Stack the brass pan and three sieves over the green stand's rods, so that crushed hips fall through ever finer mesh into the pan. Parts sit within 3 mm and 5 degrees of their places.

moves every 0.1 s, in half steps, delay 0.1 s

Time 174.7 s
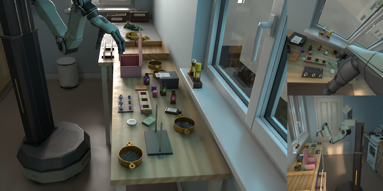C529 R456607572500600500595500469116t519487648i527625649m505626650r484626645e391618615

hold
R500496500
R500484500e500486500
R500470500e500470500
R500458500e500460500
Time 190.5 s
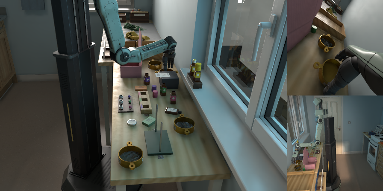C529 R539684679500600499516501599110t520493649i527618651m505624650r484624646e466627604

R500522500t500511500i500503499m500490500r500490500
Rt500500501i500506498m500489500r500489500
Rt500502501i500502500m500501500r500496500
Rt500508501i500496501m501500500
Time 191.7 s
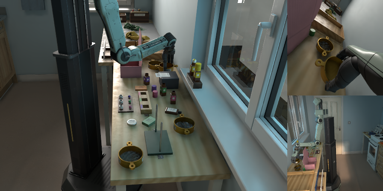C529 R539674683500600500516500599099t519500649i527619650m505617650r484614646e467627605

R493436480500508500500
R492448436500514502500
R491456400500520502500
R486466380500524500500
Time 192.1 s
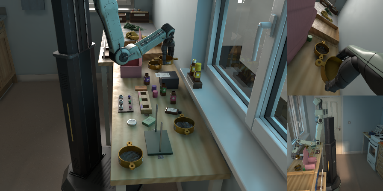C529 R537659672500600500527500596099t519500649i527619650m505617650r484614646e462628601

R486472374500526500500
R488476372498528502500
R488478374498528502500
R490480376498528502500
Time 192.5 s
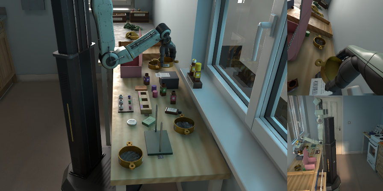C529 R534653644500600501547499588099t519500649i527619650m505617650r484614646e448630592

R490482376496528502500
R490484382496526502500
R491486386496524502500
R491488388496524502500
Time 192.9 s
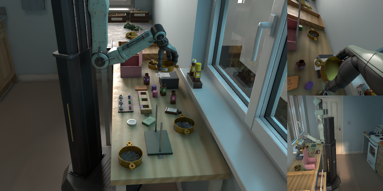C529 R531649617499600501564500577099t519500649i527619650m505617650r484614646e439629593

R491488392496526502500
R489488392498526502500
R489488394498524500500
R491488396496524500500
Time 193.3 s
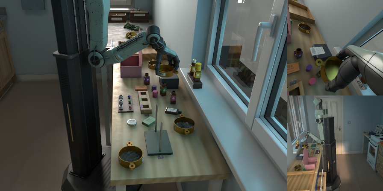C529 R529647597499600502576500565099t519500649i527619650m505617650r484614646e437629595

R491486394496524502500
R489486390496526502500
R487488386498528500500
R486486380498528500500
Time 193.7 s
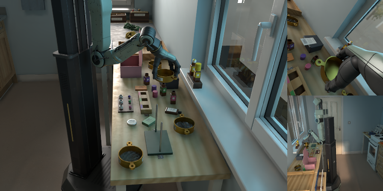C529 R526643570499600501588500547099t519500649i527619650m505617650r484614646e443630596

R486484376498530502500
R486484372498530502500
R484484370498532502500
R484486368496532500500
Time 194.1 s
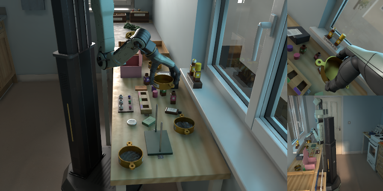C529 R522640542499600502597500525099t519500649i527619650m505617650r484614646e452630587

R484488368496532500500
R484490370498532502500
R486494370498530502500
R486498372496528500500
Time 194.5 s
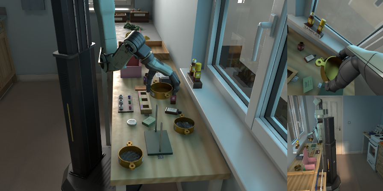C529 R518638517499600502600501504099t519500649i527619650m505617650r484614646e456628576

R488504384496526500500
R491510410496522500500
R494512440498514500500
R495514464498508500500
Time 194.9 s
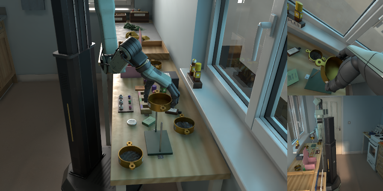C529 R516640494499600501599501485099t519500649i527619650m505617650r484614646e459625562

R499512482
R500506494498502500500
hold
hold
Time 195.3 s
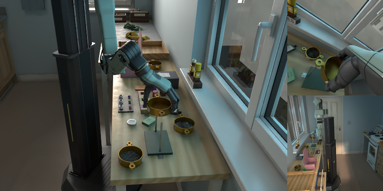C529 R515642491499600501599501483099t519500649i527619650m505617650r484614646e459625562

R502518498496500500500
R502534496494502500500
R500538498t502514501m500495501
R500532500
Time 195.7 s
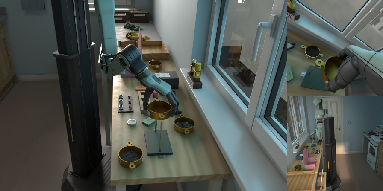C529 R516648491499600498598501482099t520500649i527619650m505617650r484614646e458626565

R500528502
R500528500
R500534500
R500542500
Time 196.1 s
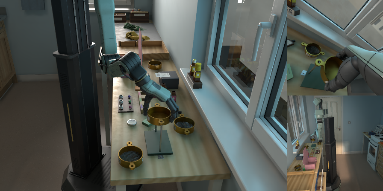C529 R516655491499600498598501482099t520500649i527619651m505616650r484614646e457626568

R500558500
R498570500
R500576502t499514501
R500574500
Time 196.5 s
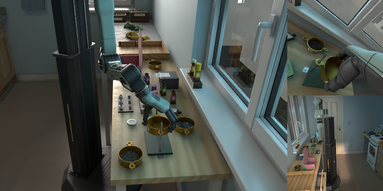C529 R516668491499600498598501482099t520500649i528619651m505616651r484614646e456627570

R500564500
R500550500
R500534502
R498520502
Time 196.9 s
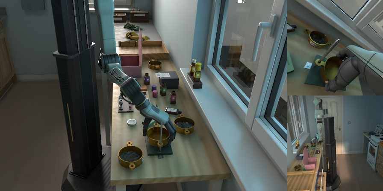C529 R516682491499600498598501482099t520500649i527619651m505616651r484614646e455628572

R500506500
R500500500
hold
hold
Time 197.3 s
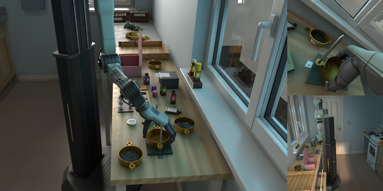C529 R516683491499600498598500482099t520500649i527619651m505616651r484614646e455628573

Rt500511501i499494501m500496500
R500498500t500504500i500498500m500499500
Rt500499500i500501500m500501500
Rr500501500
Rt500499500i500501500m500501500r500502500
R500498500m500501500r500502500
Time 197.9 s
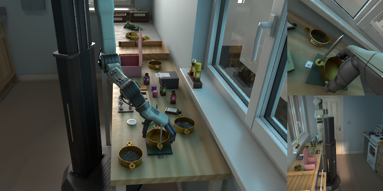C529 R516683491499600498598500482103t519498649i527621650m505618650r484615646e455628573

Rt500498500i500502499m500503500r500504500
Rt500491499i500503499m500507500r500509500
R500498500t500489498i500504499r500509500
R500482500t500493499r500507500
R500462500m500502499
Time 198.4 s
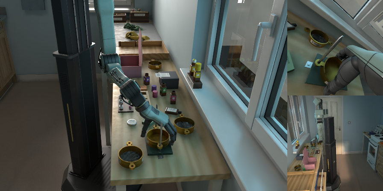C529 R516681491499600498598500482116t519488647i528625649m505624651r484625646e455628573

R500436500
R500418500
R500420504
R502438508502500502500
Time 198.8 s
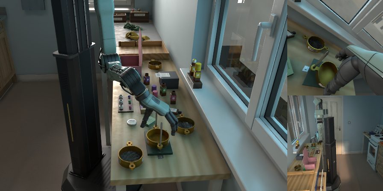C529 R516665491499600497598500482116t519487648i528625649m505626650r484626646e456627571

R505460528502500506500
R510478554504500508500
R516488582504500512500
R523494599504500514500
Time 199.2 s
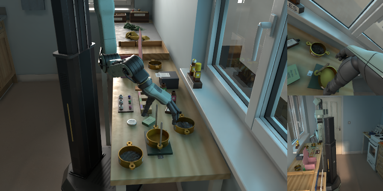C529 R518659502493600500598507482116t519487648i527625649m505626650r484626646e456628576

R537508601504500514500
R553526590504500514500
R552536568504500512500
R540540549504498510500
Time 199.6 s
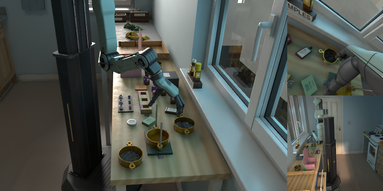C529 R527664522482598502597518482116t519487648i527625649m505626650r484626646e455629584

R525532529
R512518516502500502500
R504508508
hold
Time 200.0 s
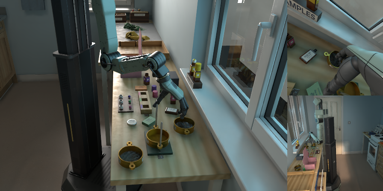C529 R531668527479598503596521483116t519487648i527625649m505626650r484626646e455629584

hold
R500520500
R500542502500500498500
R500554504
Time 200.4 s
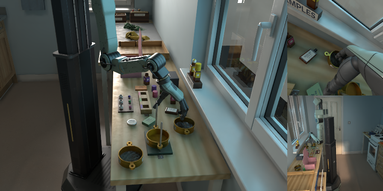C529 R531672527479598504596521483116t519487648i527625649m505626650r484626646e455629585

R498554504
R488540506
R476520509
R462508513
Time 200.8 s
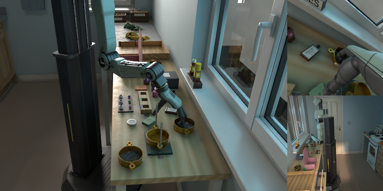C529 R528682528480598504596521483116t519488648i527625649m505626650r484626646e451630589

R454502515
R454500515
R456498515
R460496515
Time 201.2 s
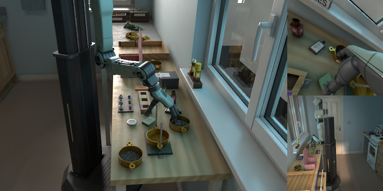C529 R518682532480598503596520483116t519487648i527626649m505626650r484626646e445630596

R468488511i500499500
R484466506
R498450500502498500500
R516456492500496496500
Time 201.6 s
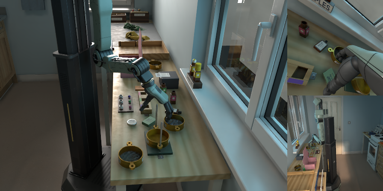C529 R514675533481598503597519483116t519487648i527625649m505626650r484626646e443630598

R535470483500492492500
R559480478500484486500
R579486478499478480500
R577492480499478480500
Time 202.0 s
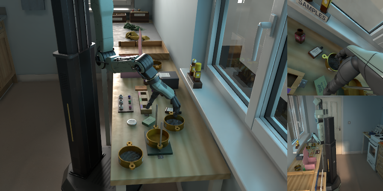C529 R527670529491600501599509495116t519487648i527625649m505626650r484626646e449630590

R564494484500482484500
R544494489500490488500
R524496493500494492500
hold
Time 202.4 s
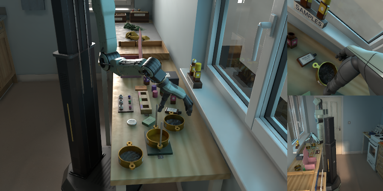C529 R537669526499600500600501504116t519487648i527625649m505626650r484626646e454629585

hold
R500500500
hold
R500504500
R500524502500502500500
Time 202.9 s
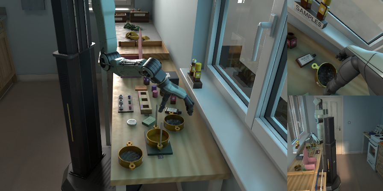C529 R538669526500600500600500505116t519487648i527625649m505626650r484626646e454629584

R502546504
R502556504498502500500
R500556502t500501500i500494501m500498500r500498500
R500550502t500504501i500491501m500494500r500495500
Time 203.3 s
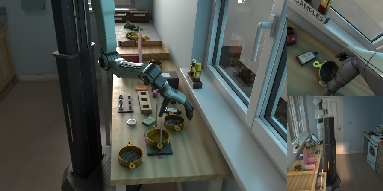C529 R538678526500600500600500503116t519487648i527625649m505626650r484626646e453629586

R500540500t500507501i500489501m500491500r500492500
R500522500t500510501i500490500m500490500r500490500
Rt500511500i500495500m500489500r500489500
Rt500499500i500502500m500495500r500490500
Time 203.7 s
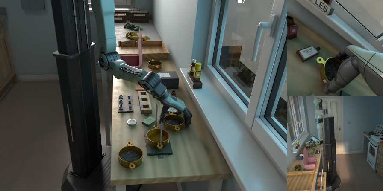C529 R538686527500600500600500503100t520495649i527613650m505615650r484616646e453629586

Rt500501500i500498500m500499500r500496500
Rt500507501i500493500m500499500r500496500
Rt500516502i500490501m500497500
Rt500519502i500490501m500496500
R500498500m500495500
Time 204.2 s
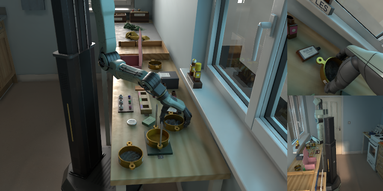C529 R538686527500600500600500503098t520496649i528612649m505613650r484608646e453629587

R498486500i499488501m500494500r500499500
R496466498
R488440494500502500500
R476414487500506500500
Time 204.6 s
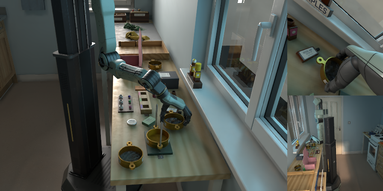C529 R537681526500600499600500503097t519498649i527613650m505613650r484607646e452630587

R479396481500508500500
R497386476500506502500
R507382468502506502500
R507384458502506504500
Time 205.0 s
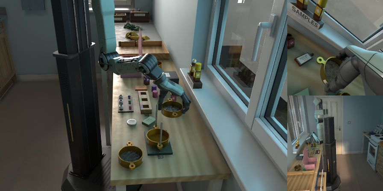C529 R535658522500600499600500498097t520498649i527613650m505613650r484606646e456629581

R490398442
R468420425
R447448412502496500500
R433476406502494498500
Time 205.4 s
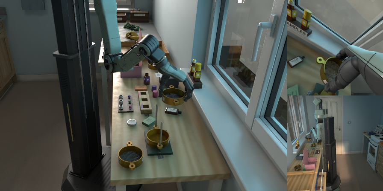C529 R530638508499600500600501496097t519498649i527613650m505613650r484606646e463625564

R435500418
R446518442498498500500
R465524467
R484522486
